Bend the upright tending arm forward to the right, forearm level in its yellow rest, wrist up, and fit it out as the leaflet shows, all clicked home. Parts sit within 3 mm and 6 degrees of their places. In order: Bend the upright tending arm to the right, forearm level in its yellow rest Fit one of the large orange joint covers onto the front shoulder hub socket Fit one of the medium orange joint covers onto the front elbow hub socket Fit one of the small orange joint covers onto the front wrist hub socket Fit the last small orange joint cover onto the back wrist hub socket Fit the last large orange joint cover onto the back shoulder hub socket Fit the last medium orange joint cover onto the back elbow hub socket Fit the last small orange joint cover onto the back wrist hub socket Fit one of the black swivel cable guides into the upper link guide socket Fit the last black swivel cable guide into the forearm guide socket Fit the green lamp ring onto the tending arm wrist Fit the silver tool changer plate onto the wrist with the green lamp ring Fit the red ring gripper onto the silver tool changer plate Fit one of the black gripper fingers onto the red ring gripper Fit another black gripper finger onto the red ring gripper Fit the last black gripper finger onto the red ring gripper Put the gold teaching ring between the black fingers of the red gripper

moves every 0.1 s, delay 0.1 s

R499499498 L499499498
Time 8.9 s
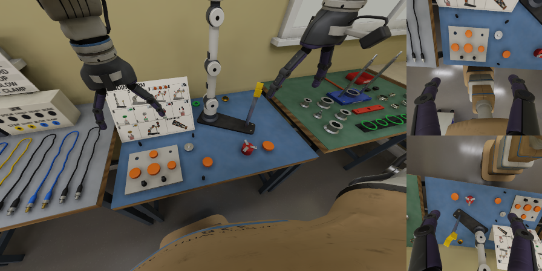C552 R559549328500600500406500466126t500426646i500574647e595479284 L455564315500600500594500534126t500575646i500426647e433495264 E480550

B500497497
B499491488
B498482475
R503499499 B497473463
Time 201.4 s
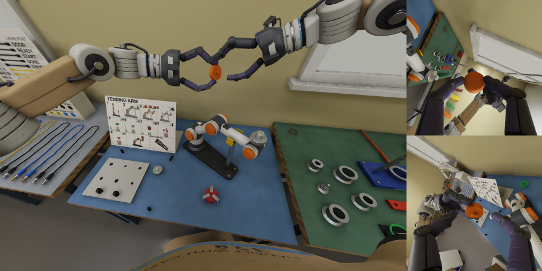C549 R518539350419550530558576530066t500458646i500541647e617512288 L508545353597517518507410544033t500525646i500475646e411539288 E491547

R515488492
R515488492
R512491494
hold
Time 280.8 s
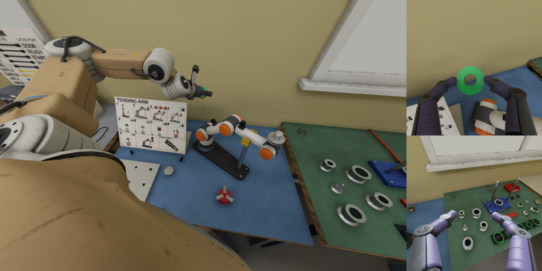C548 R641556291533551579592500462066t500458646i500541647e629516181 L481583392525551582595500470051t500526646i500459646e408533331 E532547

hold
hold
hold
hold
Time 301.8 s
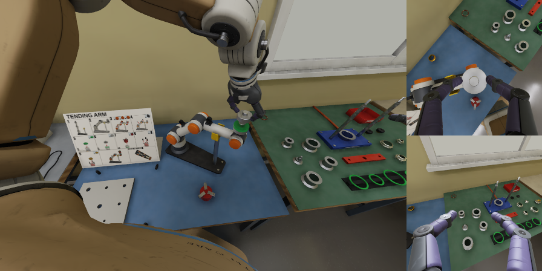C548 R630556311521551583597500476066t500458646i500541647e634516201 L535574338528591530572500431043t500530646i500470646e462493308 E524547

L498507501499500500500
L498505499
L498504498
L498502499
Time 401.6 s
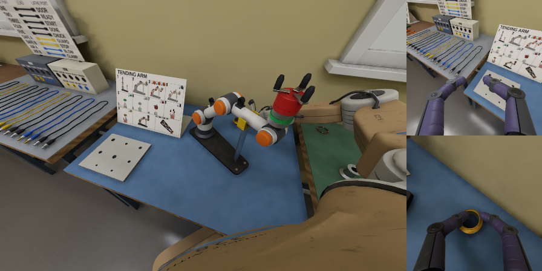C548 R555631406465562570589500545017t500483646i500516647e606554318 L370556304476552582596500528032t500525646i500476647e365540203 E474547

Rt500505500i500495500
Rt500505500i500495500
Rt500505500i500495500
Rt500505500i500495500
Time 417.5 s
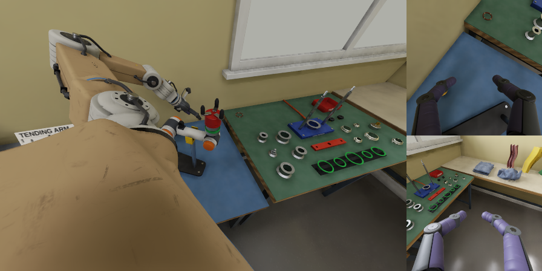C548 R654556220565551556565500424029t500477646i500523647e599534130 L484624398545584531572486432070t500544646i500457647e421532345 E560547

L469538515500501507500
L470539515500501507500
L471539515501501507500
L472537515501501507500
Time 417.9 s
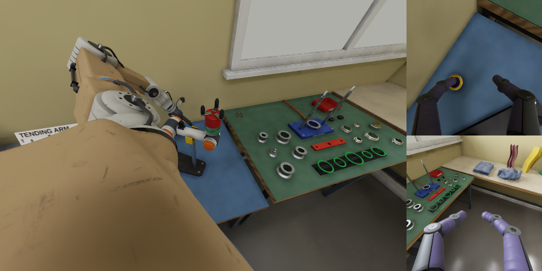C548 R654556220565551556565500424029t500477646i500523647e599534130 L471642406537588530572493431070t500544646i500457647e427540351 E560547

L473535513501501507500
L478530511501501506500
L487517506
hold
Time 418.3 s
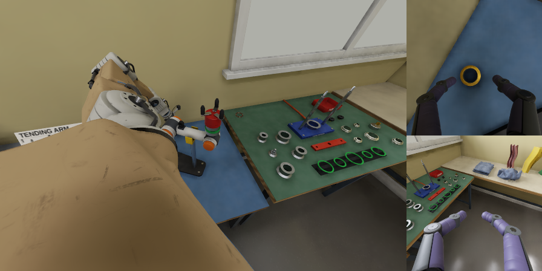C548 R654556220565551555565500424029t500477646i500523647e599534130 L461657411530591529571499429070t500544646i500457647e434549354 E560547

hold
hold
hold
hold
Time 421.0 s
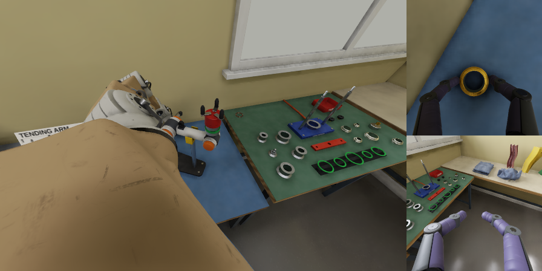C548 R655556219565551555565500424029t500477646i500523647e599534130 L462668414530591530571500429053t500534647i500465647e442560356 E560547

Lt500496499i500505499
Lt500493498i500510498
Lt500491498i500515497
hold
L500494499t500491498
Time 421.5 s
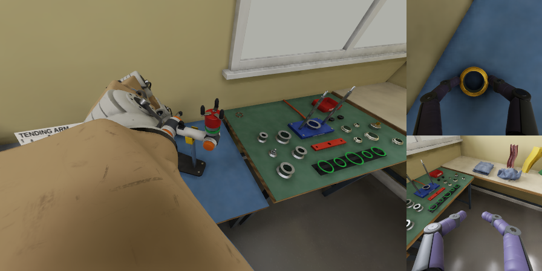C548 R655556219565551555565500424029t500477646i500523647e599534130 L462668414530591530571500430051t500533646i500466646e442560356 E560547

L500490498
L499488498
L500488499
L500488499
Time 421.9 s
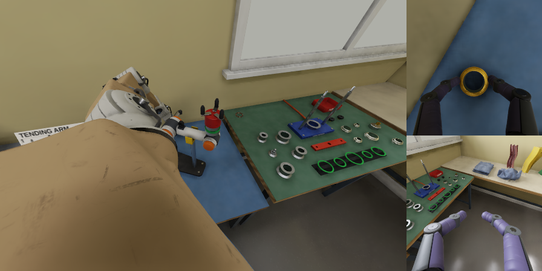C548 R655556219565551555565500424029t500477646i500523647e599534130 L462664414530591530571500430050t500533646i500466646e439556356 E560547

L500489499
L499493499
hold
hold
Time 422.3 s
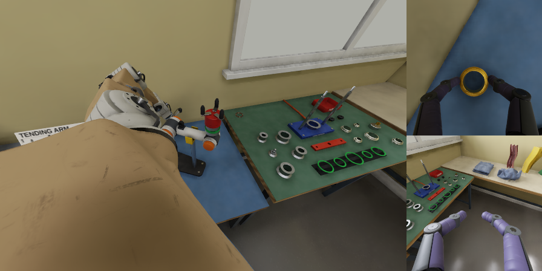C548 R655556219565551555565500424029t500477646i500523647e599534130 L462661413530591530571500430050t500533646i500466646e438553356 E560547

hold
L501484499
L503470498499500499500
L510459496497499497500
L520456493494498494500
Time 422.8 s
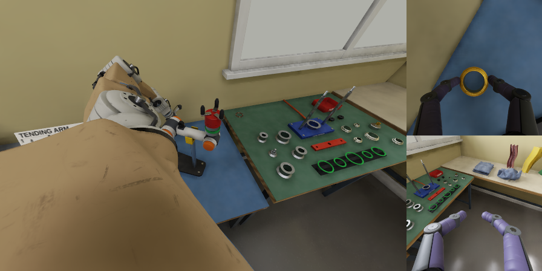C548 R655556219565551555565500424029t500477646i500523647e599534129 L464651413531591529572498430050t500533646i500466646e433546354 E560547

L532461490493499491500
L541470488494500488500
L546476487495501487500
L549478485495502488500
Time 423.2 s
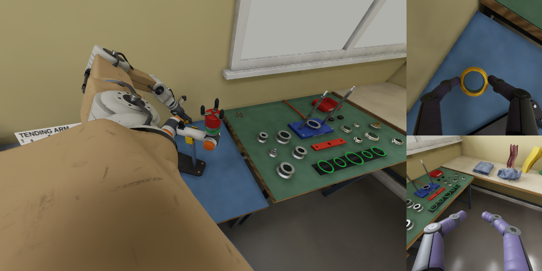C548 R655556219565551555565500424029t500477646i500523647e599534130 L481638409545587522570481432050t500533646i500466646e430541353 E560547

L548479483496504489500
L547479482497505489500
L545477483498505490500
L545475482498505491500
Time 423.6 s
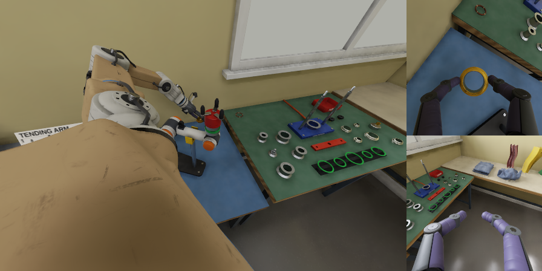C548 R655556219565551555565500424029t500477646i500523647e599534130 L502629402559580514562467429050t500533646i500466646e431541353 E560547

L544474481499506492500
L543473480499507492500
L542471479499507492500
L541469479500507493500
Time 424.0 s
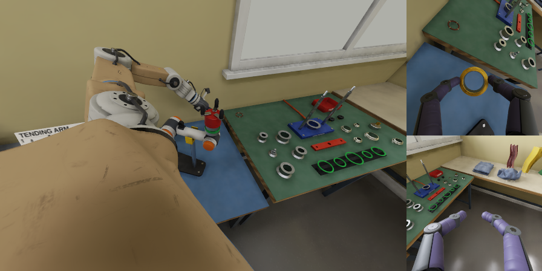C548 R654556219565551555565500424029t500477646i500523647e599534130 L521618394568573507551460424050t500533646i500466646e433542355 E560547

L539468477501508494500
L538467477501508494500
L537466476501508495500
L535465476502508495500
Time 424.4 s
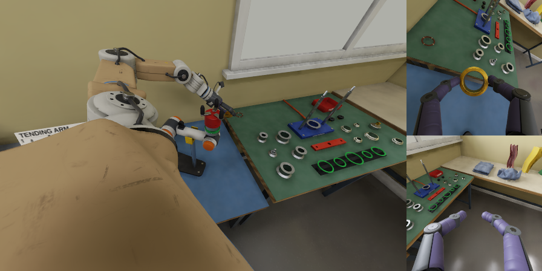C548 R654556219565551555565500424029t500477646i500523647e599534130 L538604384574567500539457418050t500533646i500466646e438543357 E560547

L533464476502508495500
L531463475503508496500e517498507
Re499498500 L531462474504508496500e519496507
L530460474504508496500e521496507
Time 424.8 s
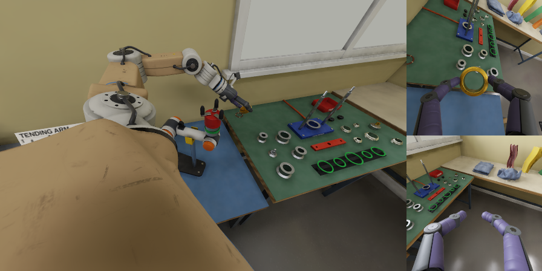C548 R654557219565551555564500424029t500477646i500523647e599534129 L552589373578562494526459412050t500533646i500466646e444543359 E560547

L528460474505507496500e521496506
L528459472505508496500
L526460473506508496500
L524459473507507496500
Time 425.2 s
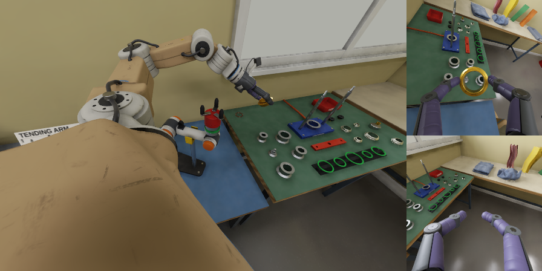C548 R654556219565551555564500424029t500477646i500523647e599534129 L564572362581558490514465407050t500533646i500466646e453540362 E560547

L524458472508507496500
L523458472509507497500
L523457471510507496500
L522458472510506496500
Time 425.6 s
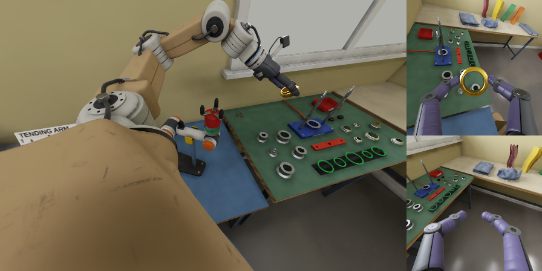C548 R654556219565551555564500424029t500477646i500523647e598534129 L574554351583555489502478403050t500533646i500466646e466534363 E560547

L522458472511506496500
L522458472512506496500
L519463475511505496500
L514471481509503496500
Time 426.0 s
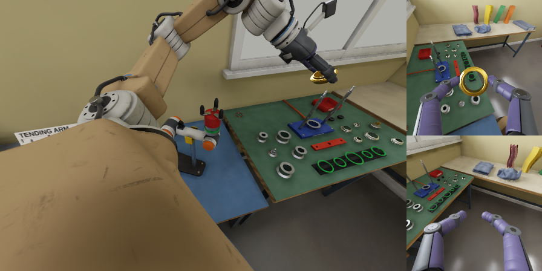C548 R654556219565551555564500424029t500477646i500523647e598534130 L584537339585552491493494400050t500533646i500466646e479524360 E560547

L507483489
L502493496502500499500
hold
hold
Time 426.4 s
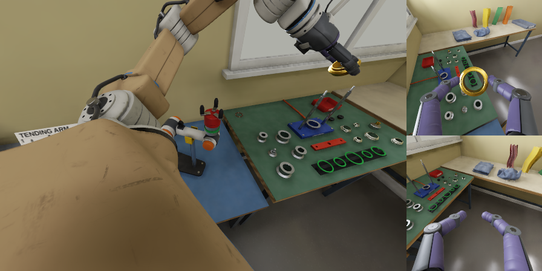C548 R654556219565551556565500424029t500477646i500523647e598534129 L586533337586551493492499400050t500533646i500466646e482522359 E560547

hold
L498499499
B500500502
B499500510
B498501522
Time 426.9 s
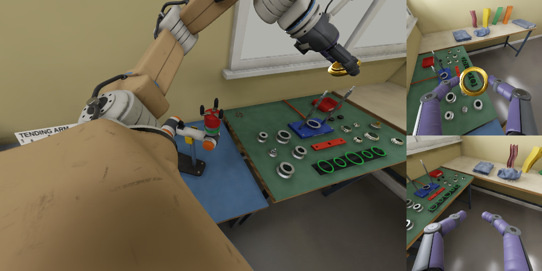C548 R654556219565551556565500424029t500477646i500523647e599534130 L586533337586551493492499400050t500533646i500466646e481522359 E560547

B497501534
B496501544
B495501553
B494502562
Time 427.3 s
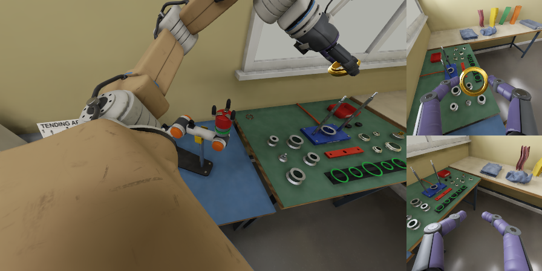C548 R654556219565551556565501424029t500477646i500523647e600534132 L586533337586551493492499400050t500533646i500466646e478522358 E560547

B493502568
B493502575
B493502578
B492502579
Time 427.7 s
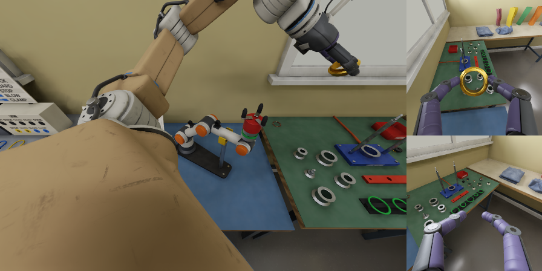C548 R654556219565551556565500424029t500477646i500523647e601534132 L586533337586551493492499400050t500533646i500466646e478522358 E560547

B492502580
B493501576
B493501571
B494502566
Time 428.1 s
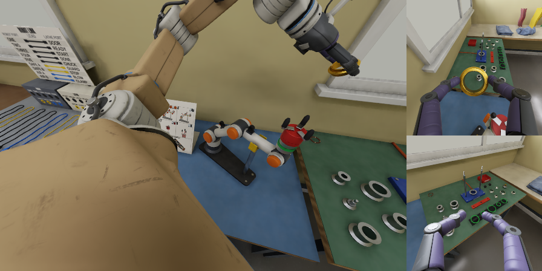C548 R654556219565551555565500424029t500477646i500523647e601534132 L586533337586551493492499400050t500533646i500466646e478522358 E560547

B495502558
B495501549
B496501540
B497501529
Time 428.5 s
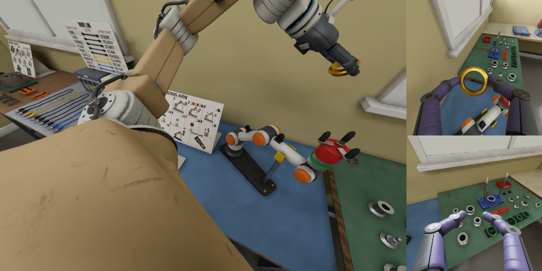C548 R654556219565552555565500424029t500477646i500523647e600534131 L586533337586551493492499400050t500533646i500466646e480522358 E560547

B498500517
hold
hold
hold
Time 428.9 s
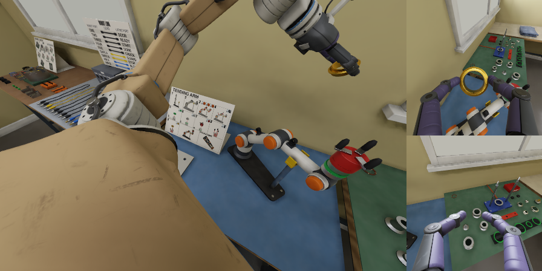C548 R654556219565551555564500424029t500477646i500523647e599534129 L586533337586551493492499400050t500533646i500466646e482522359 E560547

hold
hold
E496500
E477500
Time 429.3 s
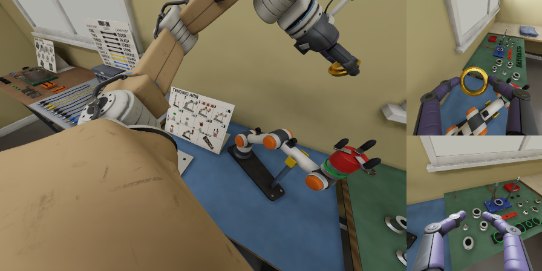C548 R654556220565551556565500424029t500477646i500523647e599534130 L586533337586551493492499400050t500533646i500466646e481522359 E560547

E445500
E413500
E393500
E392500
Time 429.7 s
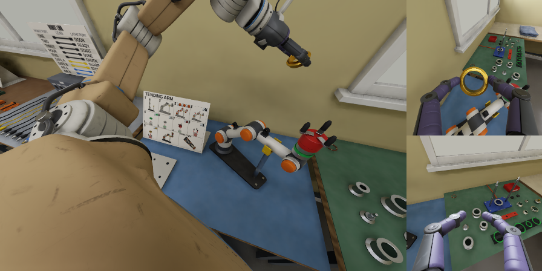C548 R650556265546551572584500446029t500477646i500523647e623534163 L550533357584551519522499402050t500533646i500466646e444522347 E543547

E409500
E442500
hold
hold
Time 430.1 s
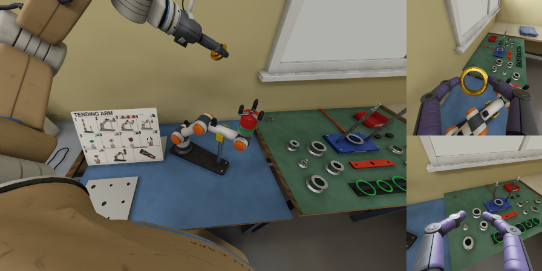C548 R632556309521551583597500475029t500477646i500523647e638534204 L508533366574551544551499414050t500533646i500466646e410522324 E525547

hold
hold
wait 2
L496486496
L495473493500501500500
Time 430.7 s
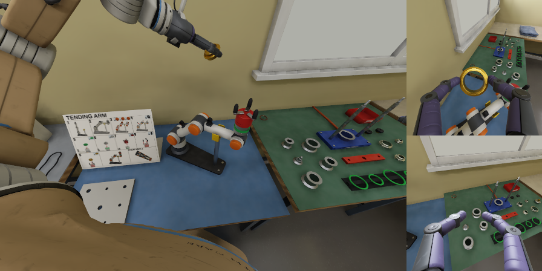C548 R631556311520551583597500476029t500477646i500523647e638534205 L507533366574551544552499415050t500533646i500466646e409521322 E524547

L505466489498503501500e513472495
L519467485497506503500e521463493
L535480483497508504500e532469497
L544498484496509504500e539482502
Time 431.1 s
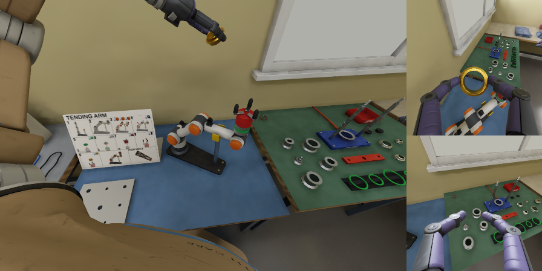C548 R631556311520551583597500476029t500477646i500523647e638534205 L512520361575554538546498411050t500533646i500466646e418508320 E524547

L547510485496509505500e544491505
L546515484496510505500e545495504
L544521482496510506500
L540525481496510507500
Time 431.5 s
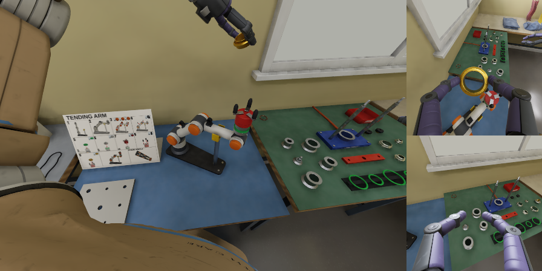C548 R631556311520551583597500476029t500477646i500523647e638534205 L532525354575562523534495406050t500533646i500466646e436505321 E524547

L536530480497510508500
L530534479497511509500
L518536479497511511500e531497492
L505538479498511514500e523491489
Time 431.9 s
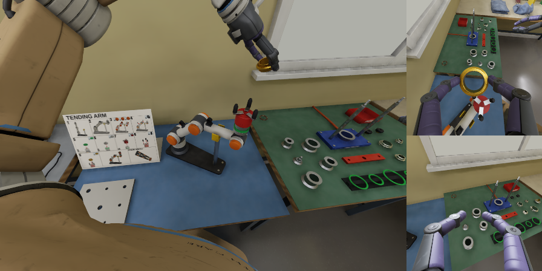C548 R631556311520551583597501476029t500477646i500523647e638534205 L547540346568573508519493402050t500533646i500466646e452505320 E524547

L487531481501510515500e511487489
L475524485502508515500e504486490
L470517491503506515500e502484488
L473510496503505512500e503485488
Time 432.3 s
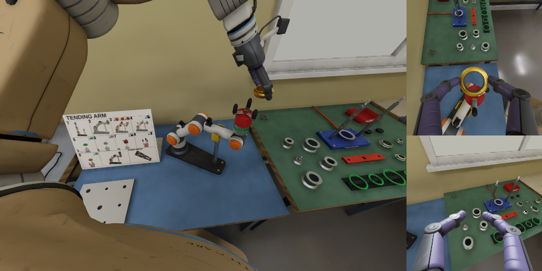C548 R630556311520551583597501476029t500477646i500523647e638533206 L541554339550586501507497400050t500533646i500466646e453498315 E524547

L484504498502503507500
hold
hold
hold
